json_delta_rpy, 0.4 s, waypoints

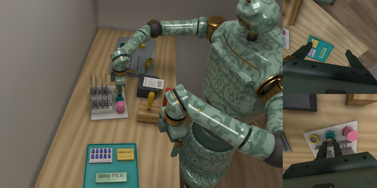R 586 -196 95, 0 0 -100, 15 99 0, 21. L 521 245 277, 0 0 -100, 0 100 0, 110. Base. Camera 788 605 955, -26 -63 -73, -95 30 8

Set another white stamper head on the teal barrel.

{"right": {"position": {"x": 0.7, "y": 1.6, "z": -10.6}, "rotation": {"roll": 0.1, "pitch": -0.2, "yaw": 0.0}, "grip": 0.00}, "left": {"position": {"x": -0.1, "y": -0.1, "z": 0.0}}}
